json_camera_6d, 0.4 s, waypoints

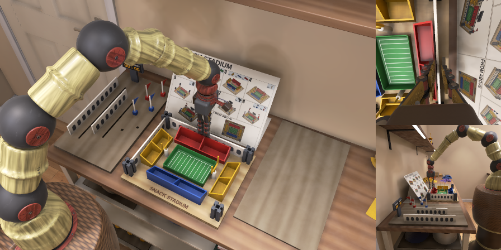R 68 14 1276, 2 65 76, 49 -67 55, 15. Base. Camera 1085, -1 -65 -76
{"arm": {"position": [0.068, 0.014, 1.276], "rotation": [-0.871, -0.362, 0.332, 0.491, -0.672, 0.555], "gripper": 0.015}, "base": [0.000, 0.000, 0.000]}

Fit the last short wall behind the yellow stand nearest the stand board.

{"arm": {"position": [0.045, -0.008, 1.261], "rotation": [-0.829, -0.415, 0.375, 0.559, -0.640, 0.527], "gripper": 0.022}, "base": [0.000, 0.000, 0.000]}
